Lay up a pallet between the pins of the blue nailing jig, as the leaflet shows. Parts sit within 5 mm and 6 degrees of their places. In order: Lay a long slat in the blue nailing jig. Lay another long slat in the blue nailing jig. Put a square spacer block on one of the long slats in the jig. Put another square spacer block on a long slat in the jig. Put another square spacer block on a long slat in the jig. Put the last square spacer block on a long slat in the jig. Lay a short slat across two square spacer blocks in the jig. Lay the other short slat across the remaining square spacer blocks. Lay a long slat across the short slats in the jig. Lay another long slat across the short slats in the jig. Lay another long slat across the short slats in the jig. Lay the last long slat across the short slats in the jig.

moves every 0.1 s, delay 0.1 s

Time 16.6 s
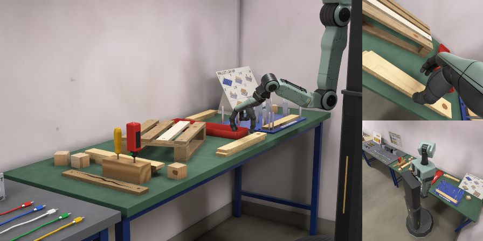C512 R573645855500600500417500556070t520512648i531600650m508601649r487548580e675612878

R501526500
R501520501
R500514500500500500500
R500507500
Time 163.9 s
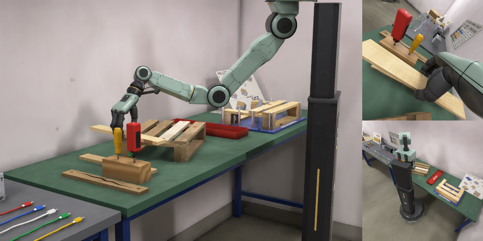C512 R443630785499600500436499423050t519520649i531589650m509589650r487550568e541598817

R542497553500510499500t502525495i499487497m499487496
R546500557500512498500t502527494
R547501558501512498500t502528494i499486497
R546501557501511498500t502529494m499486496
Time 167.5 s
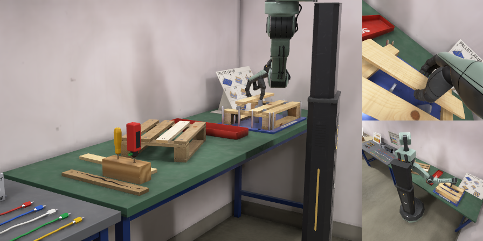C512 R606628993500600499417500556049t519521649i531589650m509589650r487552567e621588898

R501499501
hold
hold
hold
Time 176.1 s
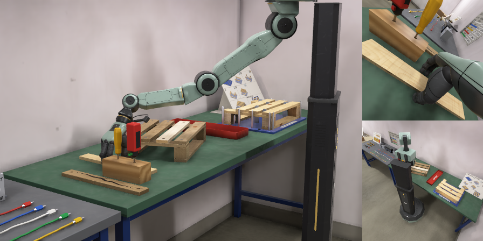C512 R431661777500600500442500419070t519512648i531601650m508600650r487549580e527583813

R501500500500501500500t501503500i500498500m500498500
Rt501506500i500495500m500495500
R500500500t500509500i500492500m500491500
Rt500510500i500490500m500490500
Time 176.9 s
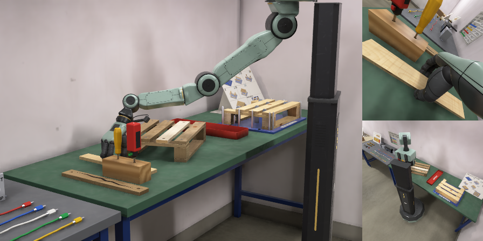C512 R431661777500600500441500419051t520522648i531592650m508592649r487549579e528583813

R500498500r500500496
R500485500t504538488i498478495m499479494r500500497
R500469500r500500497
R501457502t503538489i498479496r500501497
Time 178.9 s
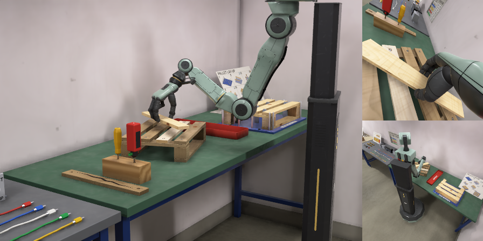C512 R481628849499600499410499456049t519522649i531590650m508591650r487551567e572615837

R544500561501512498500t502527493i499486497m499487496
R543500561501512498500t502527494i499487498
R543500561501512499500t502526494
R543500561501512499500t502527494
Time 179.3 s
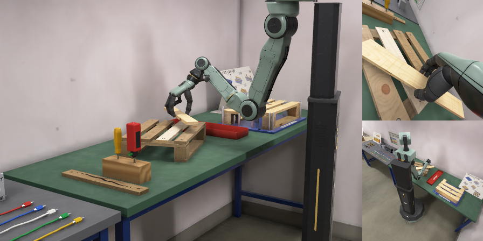C512 R500628876499600500404499473049t519522649i531590650m508591650r487551567e582617842

R543499561501512499500
R544499561500512499500
R544500562500512499500
R543500562501512499500
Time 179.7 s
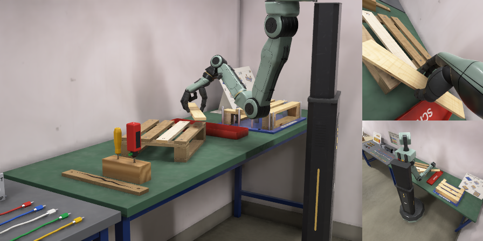C512 R519628902499600499400499491049t519522649i531590650m508591650r487551567e588617849

R543499561501512499500
R544499561501512499500
R544499561501512499500
R544499561501512499500
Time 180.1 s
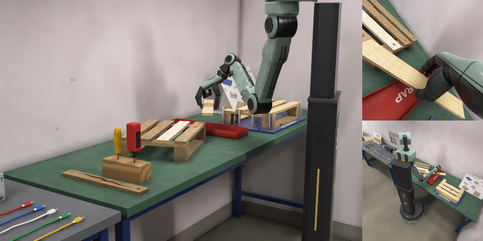C512 R537628929499600499400499509049t519522649i531590650m508591650r487551567e593614860

R544499562501512499500
R543499562501512499500
R544499562501512499500
R544499561502512499500
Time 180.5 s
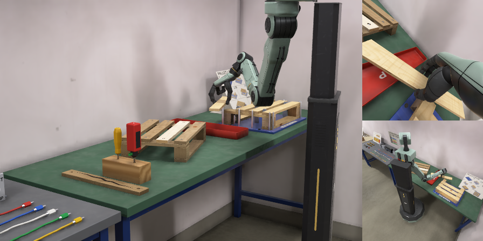C512 R555628956500600499403500526049t519522649i531590650m508591650r487551567e598608875

R544498561502512499500
R544498560501512500500
R542498557501512500500
R539499553502511499500
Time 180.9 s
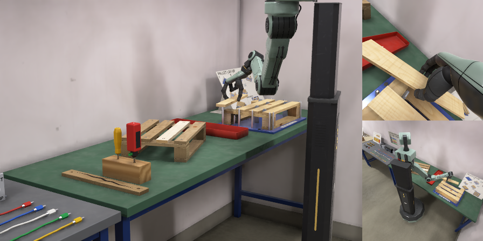C512 R574628982499600498410500543049t519522649i531590650m508591650r487551567e605596890

R534498547502509499500
R528498540502508499500
R521498529502506500500
R513499517502504500500
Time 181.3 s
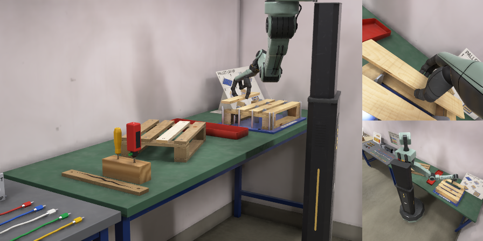C512 R586627999500600499415501553049t519522649i531590650m508591650r487551567e611582904

R507499509
R503499505501501499500
hold
R500499501
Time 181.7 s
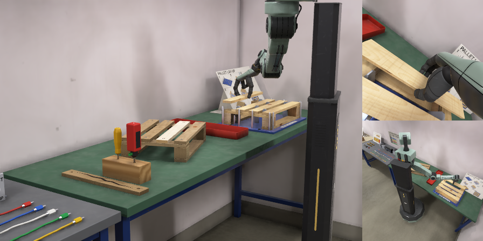C512 R590627999500600500417500556049t519522649i531590650m508591650r487551567e613577907

hold
hold
R501506500
R501515500
R501520500
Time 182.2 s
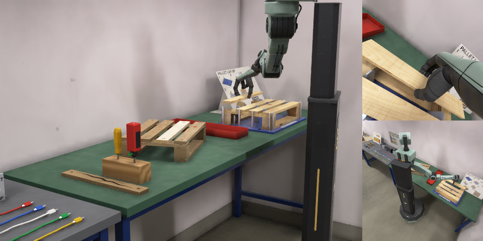C512 R590628999500600500417500556049t519522649i531590650m508591650r487551567e613577907

R501520500
R500514500
R500508500
R500503500
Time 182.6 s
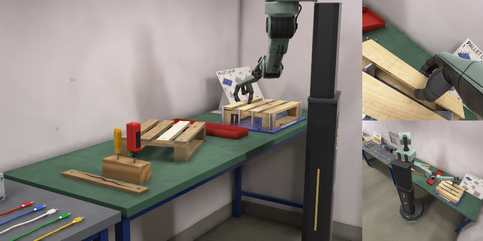C512 R590637999500600500417500556049t519522649i531590650m508591650r487551567e613577907

R500501499
hold
hold
R500500500
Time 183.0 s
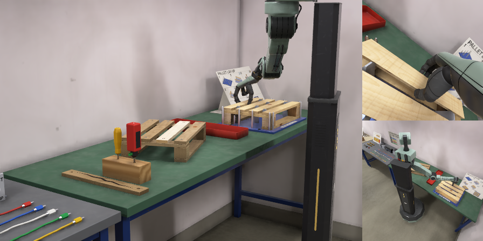C512 R590638999500600500417500556049t519522649i531590650m508591650r487551567e613577907

hold
hold
R500501500499500500500t501514498i499493499m500493499
Rt500499500i500499500m500499500
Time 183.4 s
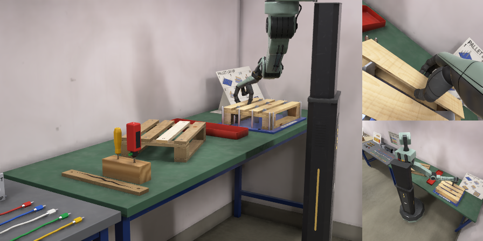C512 R590638999500600500417500556049t519522649i531590650m508591650r487551567e613577907

Ri500501500m500501500
hold
Rt500501500i500501500m500501500
Rt500499500i500501500m500501500
Rt500495500i500505500m500505500r500500501
Rt500491500i500509500m500509500r500498506
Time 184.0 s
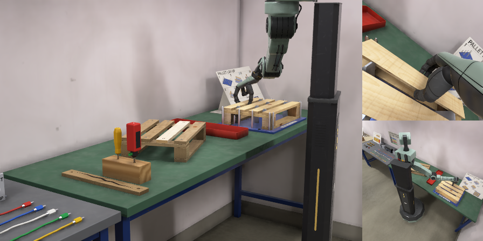C512 R591638999500600499417501556054t519520649i531593650m508593650r487551567e613576907

Rt500494500i500506500m500506500r500499506
Rt500498500i500501500m500502500r500499507
R500492499m500499500r500499506
R500480499501500500500r500498505
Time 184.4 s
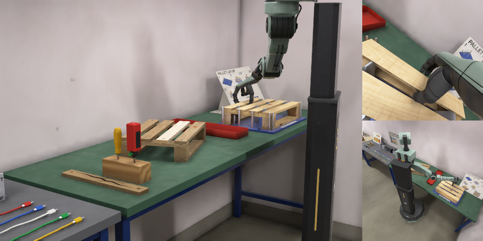C512 R590638999500600499417501556067t519514649i531600650m508600650r487550573e613576907

R502468499m500499500r500499503
R505459497
R511457493r500500501
R518461487
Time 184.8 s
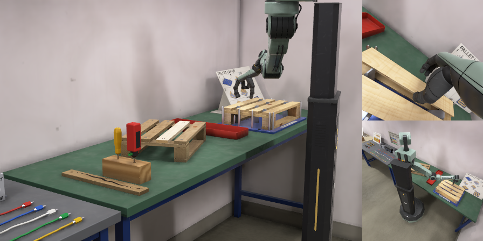C512 R591625999500600501417500556066t519513649i531599650m508599650r487548579e614578907

R522468485
R521474485
R516481489
R510489494
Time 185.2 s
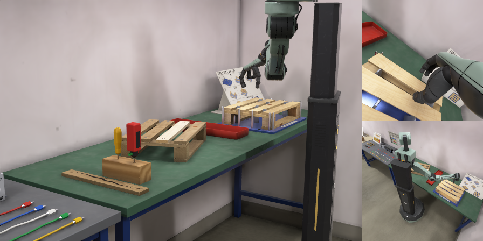C512 R600610999500600501417500556066t519513649i531599650m508599650r487548580e618580905

R505495497
R502497498
R501498499
R501499499
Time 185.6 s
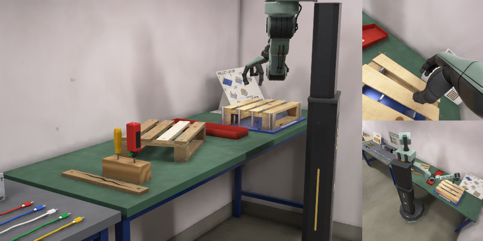C512 R603607997500600500417500556066t519513649i531599650m508599650r487548580e620580904

hold
hold
hold
hold
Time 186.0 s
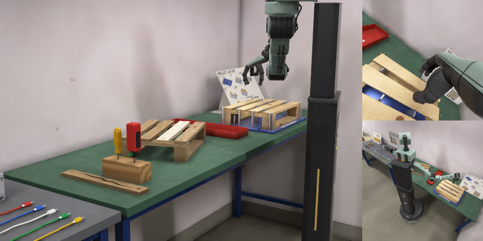C512 R603607997500600500417500556066t519513649i531599650m508599650r487548580e620580904

hold
hold
hold
hold
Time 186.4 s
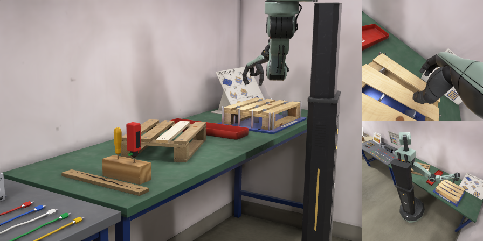C512 R603607997500600500417500556066t519513649i531599650m508599650r487548580e620580905

hold
hold
hold
hold
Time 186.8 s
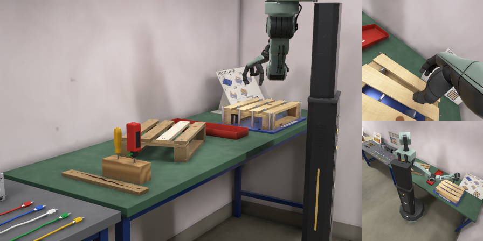C512 R603607997500600500417500556066t519513649i531599650m508599650r487548580e620580905

done
